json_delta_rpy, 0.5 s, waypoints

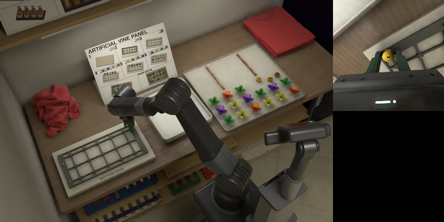R 579 186 45, 0 0 -100, -85 52 0, 35. Base. Camera -438 561 1520, 53 -30 -79, -55 -84 -5

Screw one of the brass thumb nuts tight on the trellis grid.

{"arm": {"position": {"x": -0.4, "y": -0.5, "z": -0.6}, "rotation": {"roll": 0.0, "pitch": 0.1, "yaw": 63.3}}, "base": {"forward": -0.1, "left": 0.0, "turn_left": 0.0}}
